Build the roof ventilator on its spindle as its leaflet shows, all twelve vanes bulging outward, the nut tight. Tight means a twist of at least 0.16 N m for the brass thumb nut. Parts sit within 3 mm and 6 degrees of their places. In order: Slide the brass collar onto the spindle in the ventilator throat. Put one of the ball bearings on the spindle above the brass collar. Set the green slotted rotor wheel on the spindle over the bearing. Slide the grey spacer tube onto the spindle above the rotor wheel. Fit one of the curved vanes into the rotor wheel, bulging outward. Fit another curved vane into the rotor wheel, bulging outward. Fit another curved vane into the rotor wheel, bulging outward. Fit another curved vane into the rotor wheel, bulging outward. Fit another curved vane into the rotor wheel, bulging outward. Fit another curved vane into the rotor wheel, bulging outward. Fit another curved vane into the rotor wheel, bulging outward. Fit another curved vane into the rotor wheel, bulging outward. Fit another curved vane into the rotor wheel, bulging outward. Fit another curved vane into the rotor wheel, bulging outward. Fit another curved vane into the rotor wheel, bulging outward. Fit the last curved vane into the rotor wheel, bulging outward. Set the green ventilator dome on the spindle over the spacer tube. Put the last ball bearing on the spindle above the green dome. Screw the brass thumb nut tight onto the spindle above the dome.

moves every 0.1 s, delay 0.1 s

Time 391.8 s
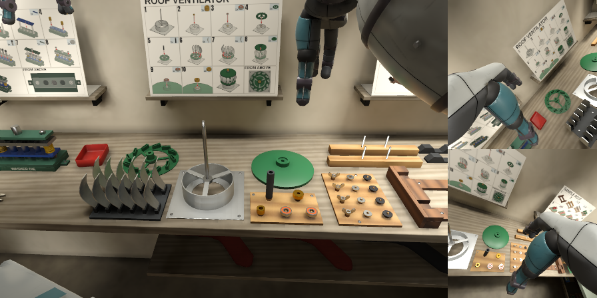C533 R539547377501600499542500591119t521486652i530630654m506630655e583549268 L398521429500600499458499409119t521514652i530370654m506370654e295535395

hold
Ri499500500m500498500
Ri497500500m500476498
Ri494500500m501446482
Ri493500499m502434454
Rm502453449
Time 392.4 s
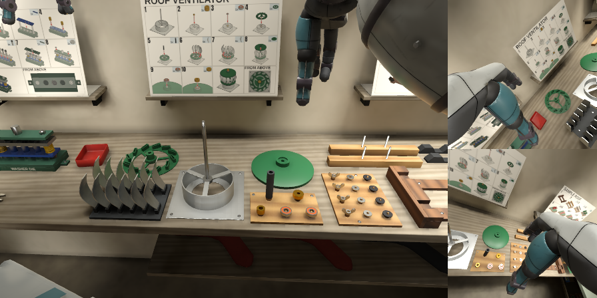C533 R539547377501600499542500591109t521486652i527630653m506602651e583549268 L398521429500600499458499409119t521514652i530370654m506370654e295535395

Rm502480464
hold
Rm500498492
Rm500500494
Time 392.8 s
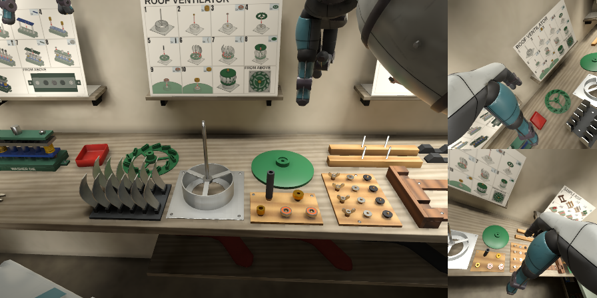C533 R539547377501600499542500591084t521486652i522626654m508555599e583549269 L398521429500600499458499409119t521514652i530370654m506370654e295535395

Rm500500496 Li499500500m500502500
Li497500500m500524498
Li494500500m500554482
Li493500499m502566454
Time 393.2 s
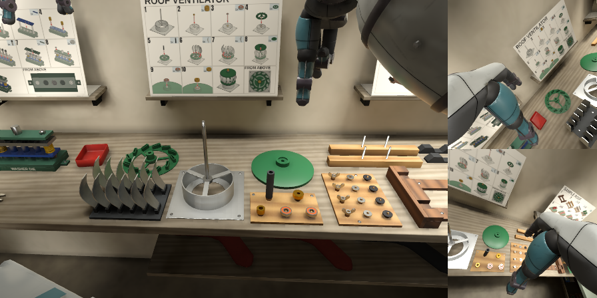C533 R539547377501600499542500591083t521486652i522625654m508555593e583549269 L398521429500600499458499409119t521514652i529370654m506377654e295535395

Lm503547449
Lm502520464
hold
Lm500502492
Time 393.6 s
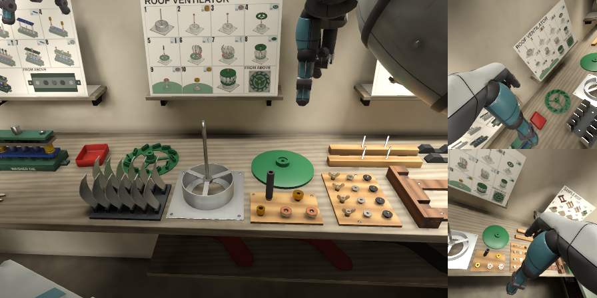C533 R539547377501600499542500591083t521486652i522625654m508555593e583549269 L398521429500600499458499409084t521514652i522374654m508444602e295535395

Lm500500494
R500500501 L500500501
R499500502 L499500502 B499499500
R498500503 L499500503 B497497500
